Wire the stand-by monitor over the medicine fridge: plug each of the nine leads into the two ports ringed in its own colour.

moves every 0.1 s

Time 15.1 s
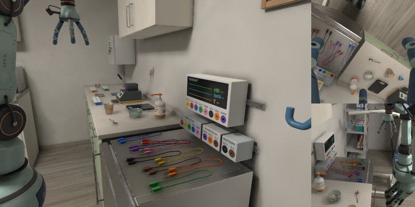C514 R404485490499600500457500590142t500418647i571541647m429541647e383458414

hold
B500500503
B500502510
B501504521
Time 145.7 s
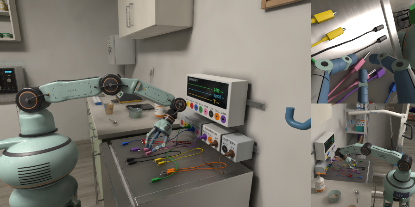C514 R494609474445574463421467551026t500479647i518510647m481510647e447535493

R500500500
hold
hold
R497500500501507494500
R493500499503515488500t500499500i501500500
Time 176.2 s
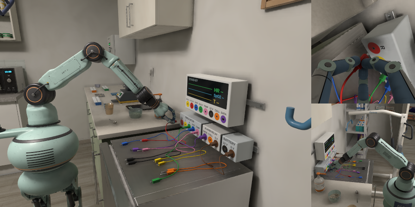C514 R527598538568569526563463432006t500486645i505503642m489507646e420497526

R509504501i499499499m507491495
Rt501504498i502502501m502494497
Rt501503499i504503502m501495498
R500500500
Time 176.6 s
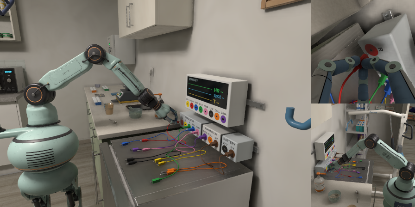C514 R530599539569567526562463431007t500485645i506503643m488507646e422499526

hold
hold
R503500501
R506500502
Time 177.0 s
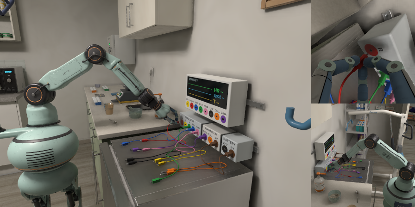C514 R530599539569567526562463431010t500485646i508505644m487506646e422500526

R507501502
R506501502
R505501501
R504501500
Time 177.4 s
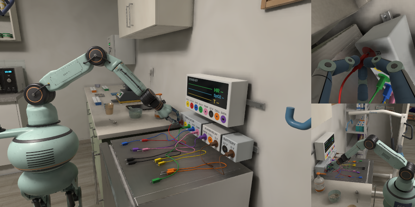C514 R533599540569567526562463431010t500485646i508505644m487506646e423502526

R503502499
R503502499
R502501501
R501499502
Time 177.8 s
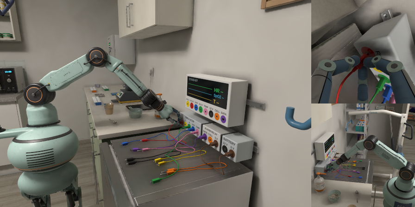C514 R534600539569567526562463431010t500485646i508505644m487506646e424503526

Ri500499500m504496498
Rt501505497i498499499m506496497
Rt501506497i497498498m507495496
Rt501507497i496498498m508494496
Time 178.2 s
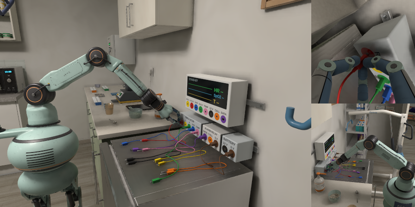C514 R534599540569567526562463431009t500485645i507504643m488506646e424503526

Rt501507497i496498498m509493495
Rt501508496i496498498m510492494
R501500501501500499500t501508496i497498498m510491494
R500501501502500496500t501509496i497498498m511491493
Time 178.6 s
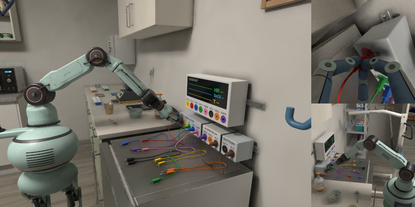C514 R534599540570567526562463431005t500486645i504502641m488507646e424503526

R500501500503500493500
R500501500502500494500
Rt501507496i500499500m509491494
Rt501508496i499499499m510490493
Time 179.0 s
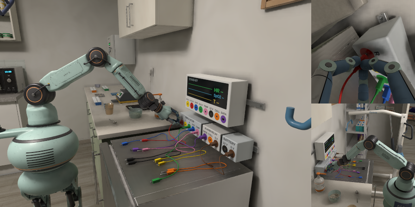C514 R534600540574561528559460429004t500486645i503502641m489507646e424503526

R500500502
R501500501
R502500500
R502500499
